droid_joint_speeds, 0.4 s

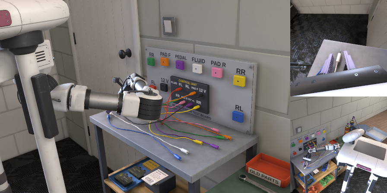R joints 63 78 -96 107 -65 61 -60, 699 92 26, -6 71 -70, 100 8 0, 33. Torso joints 593. Camera -344 -784 572, 79 51 -34, 52 -85 -7

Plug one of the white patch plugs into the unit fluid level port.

[-0.01, -0.03, -0.03, -0.03, -0.01, -0.01, -0.04, 0.70, 0.000]
